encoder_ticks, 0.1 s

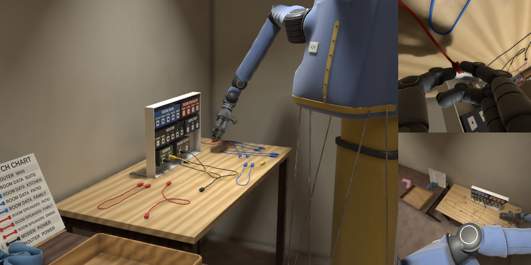R joints 73 119 -136 98 -1 31 0, 174 -814 908, 56 29 -77, 15 88 44, 0, tips 0 -27 167, 15 -1 170, -15 -25 119. Torso joints 915. Base. Camera 1460 1491 1573, -45 -86 -23, -89 46 0
2876,3407,503,3163,2033,2396,2054,0,0,-27,167,15,-1,170,-15,-25,119,915,0,0,2048

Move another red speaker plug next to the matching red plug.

2922,3449,493,3151,2040,2342,2149,0,0,-14,163,15,-23,154,-15,-25,119,914,0,0,2048
